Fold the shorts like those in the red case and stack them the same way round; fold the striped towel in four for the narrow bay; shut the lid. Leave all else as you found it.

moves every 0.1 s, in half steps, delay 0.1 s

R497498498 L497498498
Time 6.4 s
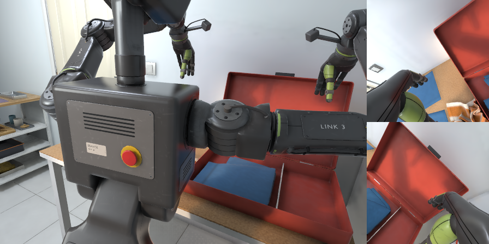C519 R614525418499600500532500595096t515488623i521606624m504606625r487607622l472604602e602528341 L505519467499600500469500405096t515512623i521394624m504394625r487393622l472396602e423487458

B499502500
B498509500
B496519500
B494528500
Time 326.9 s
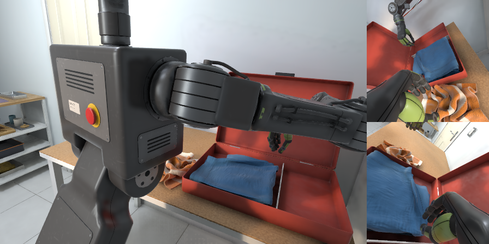C519 R595582435500600500433500575008t515536624i521560625m504559625r488560621l473562609e586527351 L486571451500600500401500516049t515485624i521421625m504420626r487420621l472418609e392524485

Rt500496501i500501500m500501500
Ri500502501
hold
hold
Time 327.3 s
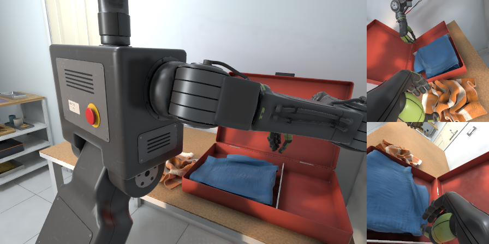C519 R595582435501600500434500575009t515535624i521559625m504560625r488560621l473562609e586527351 L483571454500600500401500515049t515485624i521421625m504420626r487420621l472418609e387523483

hold
L498498496
R498498496
hold
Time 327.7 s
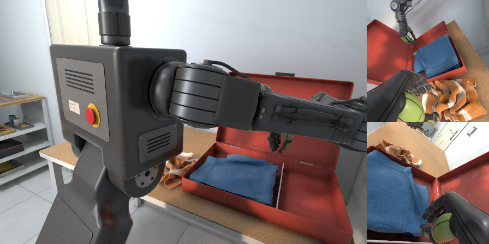C519 R595582435501600500434500575010t515535624i521560626m504560625r488560621l473562609e586527351 L483571454500600500401500515049t515485624i521421625m504420626r487420621l472418609e387523483

hold
hold
R486502500500508500500
R471508500500514500500t500501500i500499500e502496482
R457514500500522500500t500500501m500499500
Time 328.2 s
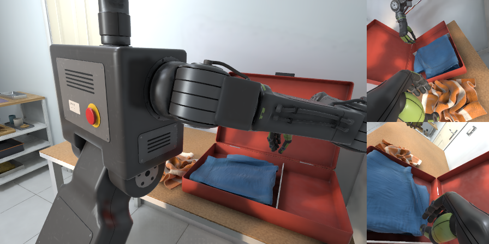C519 R594582435501600500435500576010t515535624i521560626m504560625r488560621l473562609e587527350 L483571454500600500401500515049t515485624i521421625m504420626r487420621l472418609e387523483

R448518502500530500500
R444522502500532500500t500499500
R447520501502532501500t500500499r500499500
R451520502502532501500
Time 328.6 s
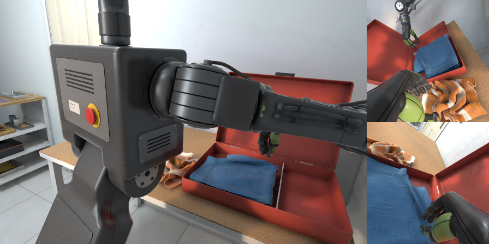C519 R584586436501600499452501588009t515535625i521559626m504559625r488560621l473562609e587527344 L483571453500600500401500515049t515485624i521421625m504420626r487420621l472418609e387523483

R454520501500532500500
R458518501500532500500
R465518503502532501500i500499499l500499500
R465524503502532501500t500504499i500497499m500499500e499504509
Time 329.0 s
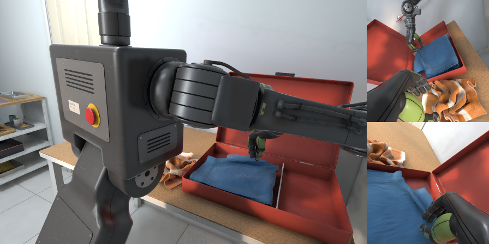C519 R575591436501600499474501596009t515535624i521559626m504559625r488559621l473562609e587527341 L483571454500600500401500515049t515485624i521421625m504420626r487420621l472418609e387523483

R463530505500532500500t500499500i501500500m500501500
R462538506500532500500t500503500i500498500m500499500
R462544506502532501500t501507498i500496499m500498499
R475536505502526501500t501511497i499494498m500497499
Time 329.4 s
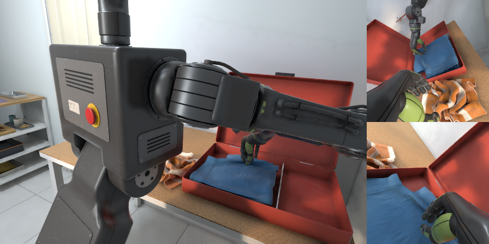C519 R567598438500600499497501600007t515536624i521557625m504559625r488559621l473561609e586530343 L483571454500600500401500515049t515485624i521421625m504420626r487420621l472418609e387523483

R488524504500518500500t499497501i500503501m500501501
R498512513500510500500
R502504525
R503500533t500497501
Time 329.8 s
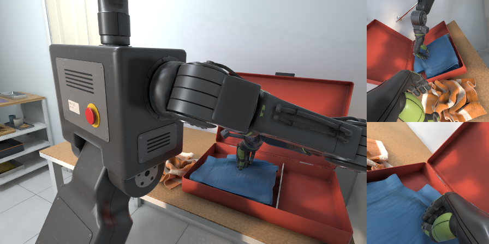C519 R564604440500600500511500599004t515538624i521557625m504558625r488559621l473561609e585536346 L483571453500600500401500515049t515485624i521421625m504420626r487420621l472418609e387523483

R503500533i500501500
R503500533m500501500
R503498533
R504498534
